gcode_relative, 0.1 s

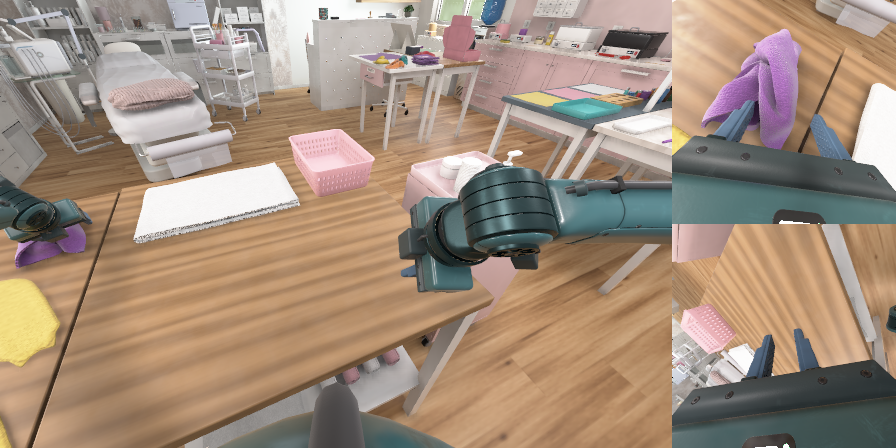R 399 -113 967, 51 13 -85, -86 0 -52, 28. L 604 660 855, 55 47 -70, 66 -75 2, 80. Base. Head 0 40. Camera 114 0 1281, 77 0 -64, 0 -100 0

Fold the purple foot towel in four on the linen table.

T2 G91 G1 X0.2 Y0.6 Z-2.1
